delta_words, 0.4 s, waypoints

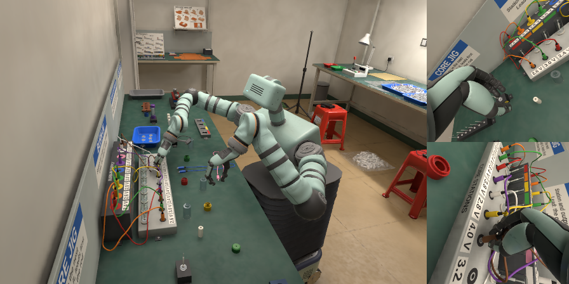R -216 681 1116, -40 91 10, -27 -1 -96, 1, tips 12 33 103, 20 51 106, 4 44 104. L 38 509 755, 0 100 1, 91 0 41, 21, tips 13 -22 105, 20 -56 106, 5 -56 106. Base. Camera 747, 2 45 89, 100 -5 0

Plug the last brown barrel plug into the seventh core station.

R left 6 down 5 away 4 tipnear 3 tipright 8 close 1t503510497i498489496m500496498 L up 1 away 2 tipaway 0 open 1t499501500i500499500 B500500500
